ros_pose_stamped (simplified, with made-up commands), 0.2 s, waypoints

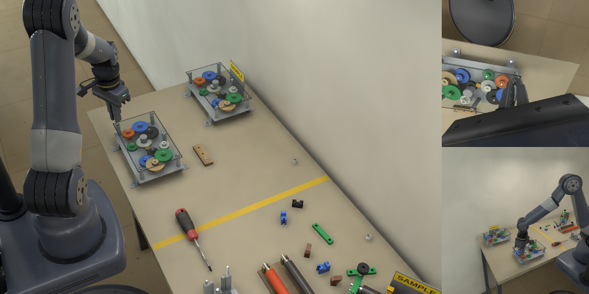R 282 368 929, 0 -1 -100, -47 88 -1, 8. Base. Camera 78 -800 1907, 31 65 -70, 90 -43 -1
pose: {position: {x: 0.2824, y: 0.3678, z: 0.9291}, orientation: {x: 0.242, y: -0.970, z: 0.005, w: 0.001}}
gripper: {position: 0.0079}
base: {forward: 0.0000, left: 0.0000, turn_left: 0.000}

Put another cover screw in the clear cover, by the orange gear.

pose: {position: {x: 0.2823, y: 0.3677, z: 0.9225}, orientation: {x: 0.249, y: -0.968, z: 0.002, w: 0.002}}
gripper: {position: 0.0000}
base: {forward: 0.0000, left: 0.0002, turn_left: 0.000}
